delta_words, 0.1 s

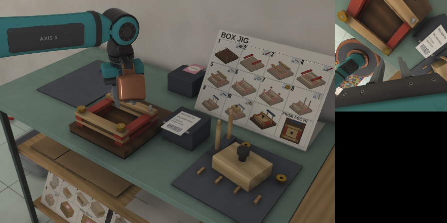R -128 549 912, 0 100 0, 95 0 30, 36. Base. Camera 730, 0 54 84, 100 1 0

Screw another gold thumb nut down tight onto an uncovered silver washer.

R right 52 up 25 near 1 ccw 12 B500500500
